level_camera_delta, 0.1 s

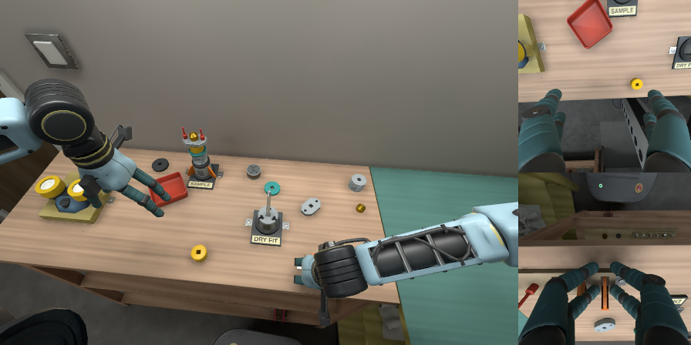R 131 609 163, 2 97 24, -100 0 10, 14, tips 18 -15 131, 19 15 131, -19 15 131, -19 -15 131. L -261 424 257, 0 100 0, 99 0 -15, 112, tips 19 66 131, 19 -66 131, -19 -66 131, -19 66 131. Base. Camera 1483, 0 79 61, 100 0 0

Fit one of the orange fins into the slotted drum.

R500500500500500500522t500481500i500512500m500483492r500517492 L500500500500500500500 B500500500
